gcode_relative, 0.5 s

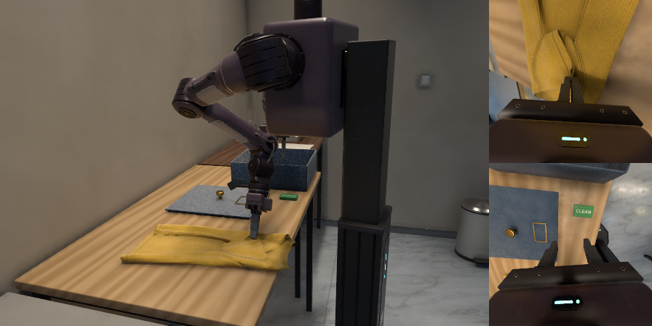R 282 -303 972, 0 0 -100, -94 -35 0, 50. L 204 46 815, -8 46 -89, 21 -86 -46, 2. Base. Camera -270 952 1333, 46 -84 -27, -88 -47 -4

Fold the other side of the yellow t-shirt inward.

T1 G91 G1 X0.4 Y0.6 Z0.2
T2 G91 G1 X0.5 Y1.0 Z-1.6 A0.5 B0.0 C0.0 S0.0
